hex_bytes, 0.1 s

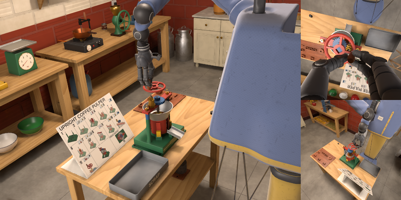R -52 659 1434, 6 99 8, -40 10 -91, 7, tips 0 -18 176, 15 13 177, -15 10 177. Base. Camera 1057, -3 47 88, 100 6 0

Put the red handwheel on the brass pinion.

7E7852850800800800FFF800800800800800800800800800800800800
